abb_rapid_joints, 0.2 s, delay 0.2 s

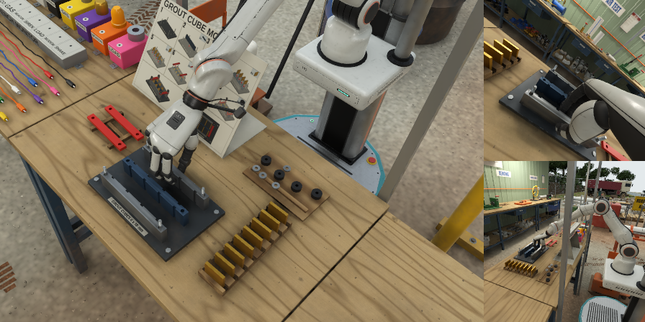R joints 3 36 91 5 15 -15, 798 -7 55, 5 -1 -100, 100 1 5, 17, tips 21 49 176, 33 88 179, 8 87 179, -14 60 80, -31 60 72. Torso joints 493. Base. Camera 1273 583 1011, -50 -40 -77, -68 73 7
MoveAbsJ [2.8,35.9,91.1,4.5,15.3,-14.8], vmax, fine, tool0;
g_MoveTo 16.9;
Set_thumb [21.4,49.4,176.4];
Set_index [32.8,87.9,178.6];
Set_middle [8.4,87.3,178.8];
Set_ring [-13.8,59.7,79.8];
Set_little [-31.2,59.8,72.3];
Set_torso [493.0];
Set_base [0.0,0.0,0.0];

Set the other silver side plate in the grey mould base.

MoveAbsJ [2.8,31.3,89.2,-0.2,23.0,-13.9], vmax, fine, tool0;
g_MoveTo 29.5;
Set_thumb [21.3,41.9,176.4];
Set_index [32.8,93.6,177.6];
Set_middle [8.6,92.0,177.5];
Set_ring [-13.7,57.6,88.3];
Set_little [-31.3,57.5,77.8];
Set_base [0.1,0.1,0.0];
